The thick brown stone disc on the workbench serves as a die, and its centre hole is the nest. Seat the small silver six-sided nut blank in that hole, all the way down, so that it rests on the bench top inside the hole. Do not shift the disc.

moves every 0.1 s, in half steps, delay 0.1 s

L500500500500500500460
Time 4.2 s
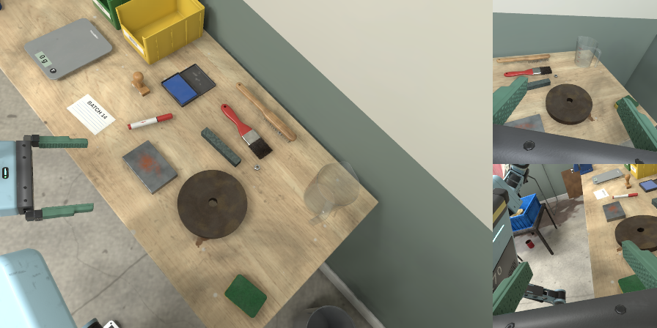C565 R525649219429537561567509573110e550689139 L449638296591534526525505403110e331654298

L496510510500502500460
L492528526499504499460
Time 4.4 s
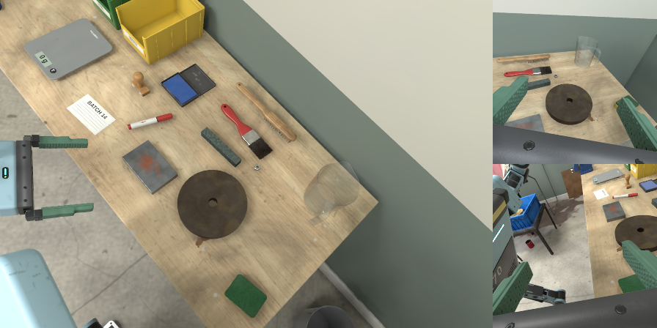C565 R525649219429537561567509573110e550689139 L449639296591534525525505403102e331654298

L492554540497506500460
L498580545497508500460
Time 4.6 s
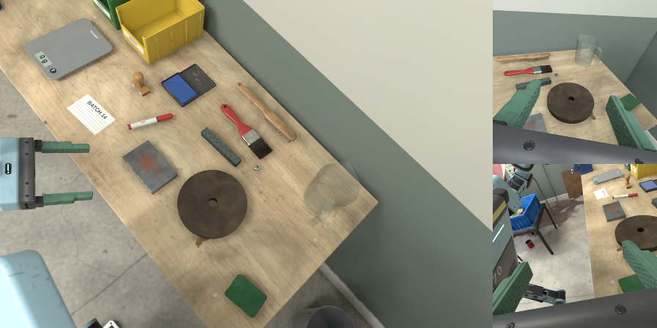C565 R525649219429537561567509573110e550689139 L448642300591533523523504403073e332661299

L516590544497508500500
L536590541497508500500
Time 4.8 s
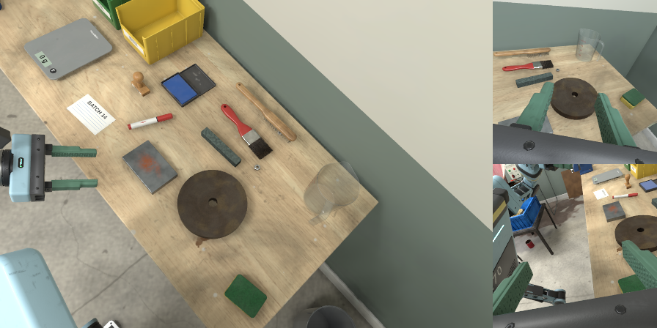C565 R525649220429537561567509573110e550689139 L448652305592534520520503402044e335676300

L543570533497506500500e497502497
L538546524496502501500e492458506
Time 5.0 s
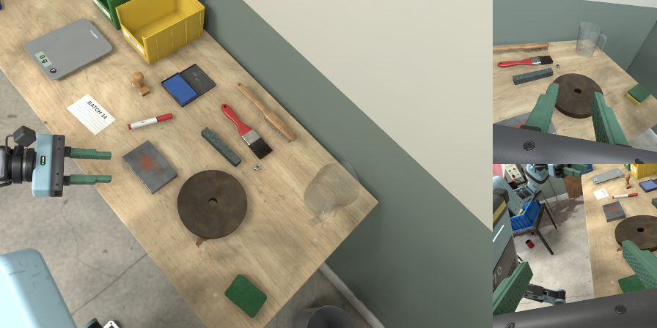C565 R525649220429537561567509573110e550689139 L453661309592534517517502401040e337684299

L533528518497500503500e499438513
L531524517497500503500e507452515
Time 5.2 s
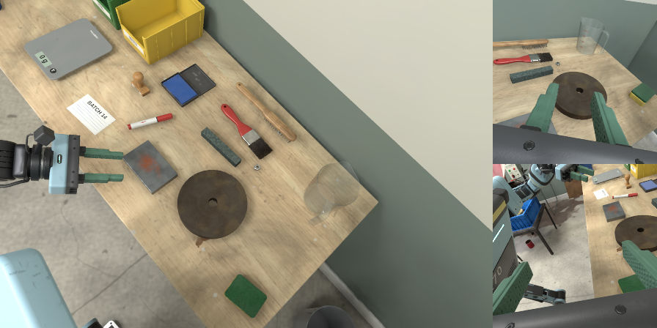C565 R525649220429537561567509573110e550689139 L457665312592535516516501401040e336680299

L531524519e523494517
L543528522497498506500e558556526
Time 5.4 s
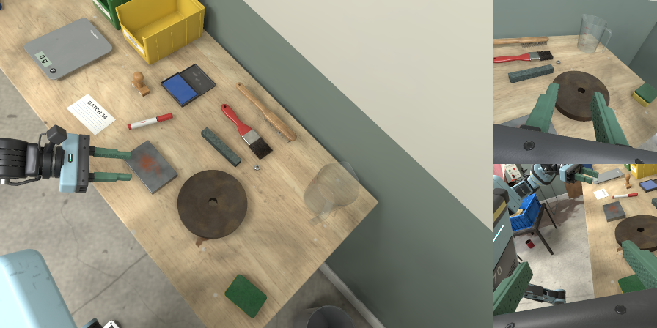C565 R525649219429537561567509573110e550689139 L460668314592536516517500401040e336675301

L560536525494498509500
L574542527493496513500
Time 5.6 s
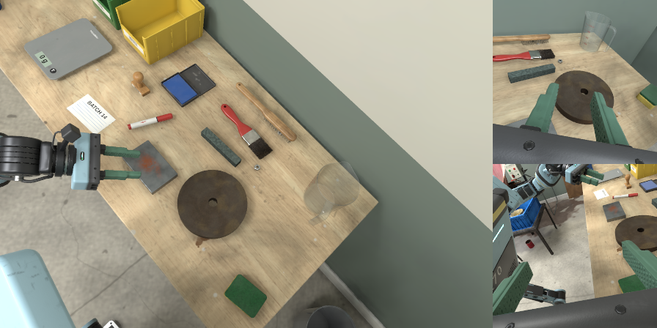C565 R525649219429537561567509573110e550689139 L465671316591538516517499402040e342680304

L582544530492492514500
L589544531492490517500
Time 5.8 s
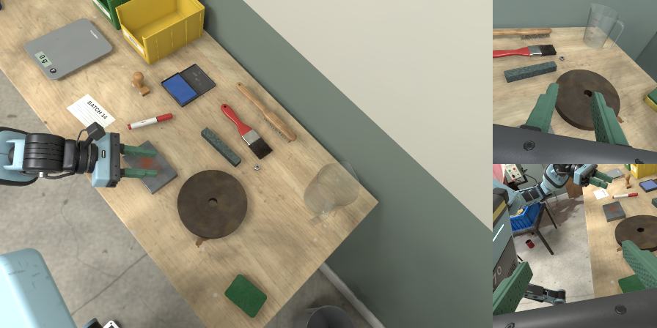C565 R525649220429537560567509573110e550689139 L473676320589543516519497402040e354688307

L594544530490488519500
L597542530489484520500
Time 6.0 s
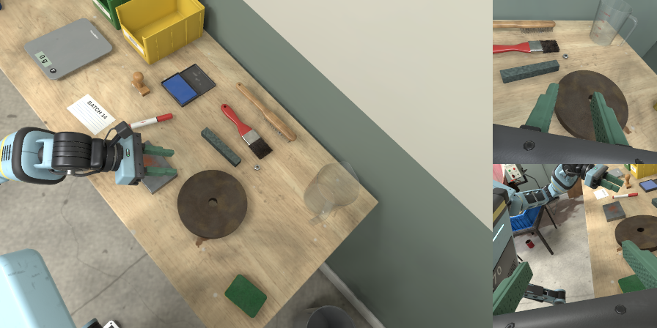C565 R525649219429537560567509573110e550689139 L483681323585550517523495403040e367693310

L597540530492484520500
L597538527493484518500e612488500
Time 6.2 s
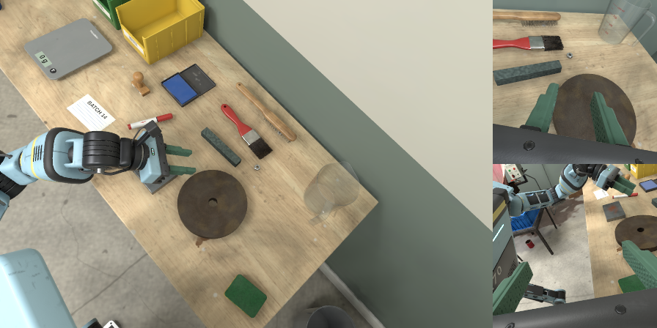C565 R525649220429537560567509573110e550689139 L494686327580557520529493405040e381695311

L597538527496486516500e606482494
L598538528497486511500
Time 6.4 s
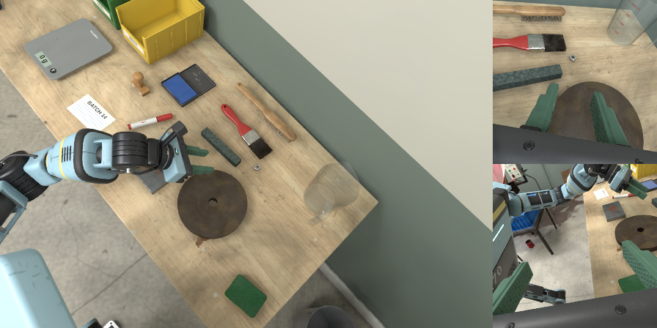C565 R525649220429537560567509573110e550689139 L504690329575562522534493406040e393694311

L598538528500488508500
L598538526503490506500
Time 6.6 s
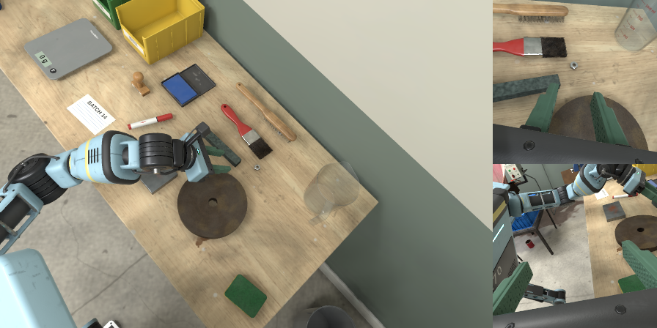C565 R525649220429537560567509573110e550689139 L515694332571566525539493408040e405692310

L596542524503492503500
L592546523504492501500
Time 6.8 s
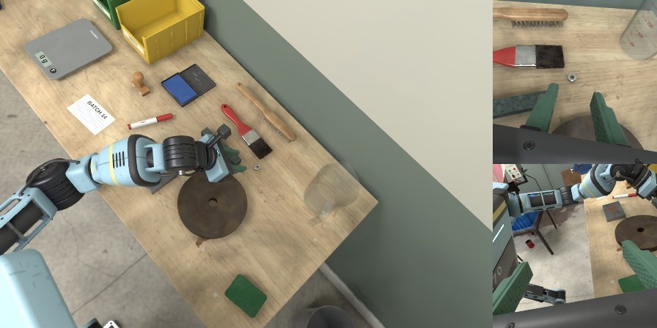C565 R525649220429537560567509573110e550689139 L526698335569567528541495409040e415690306

L578548520506492503500
L560546516504492501500
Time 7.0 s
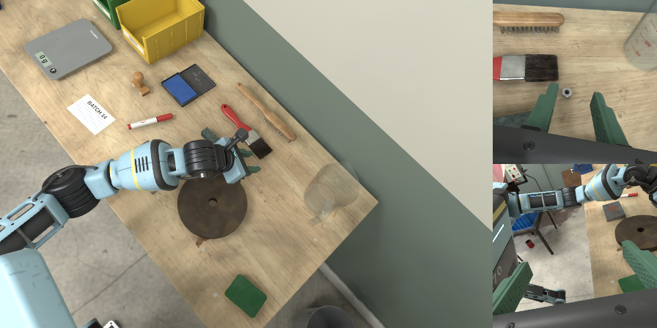C565 R525649220429537560567509573110e550689139 L535703337567567530543497410040e425689302

L536542512504494499500
L517538508503496500500
